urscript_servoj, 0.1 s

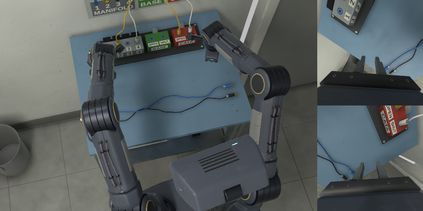R joints -5 46 1 72 -35 59 134, 619 -219 103, 18 -15 -97, 90 -37 22, 36. L joints -12 45 -14 73 -22 58 132, 607 230 104, 14 14 -98, -86 -47 -19, 29. Torso joints 530. Base. Camera -170 176 1543, 39 -9 -92, -21 -98 0
servoj([-0.0882, 0.8008, 0.0133, 1.2547, -0.6186, 1.0290, 2.3468]) # right
rq_move(172) # right
servoj([-0.2125, 0.7936, -0.2383, 1.2677, -0.3925, 1.0057, 2.3056]) # left
rq_move(188) # left
set_torso([0.530])
set_base([0.000, 0.000, 0.0000])

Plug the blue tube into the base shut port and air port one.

servoj([-0.1570, 0.8020, -0.0524, 1.3327, -0.7305, 1.0990, 2.3180]) # right
servoj([-0.2700, 0.8042, -0.2789, 1.3353, -0.5224, 1.0869, 2.2957]) # left
set_base([0.000, 0.000, 0.0005])
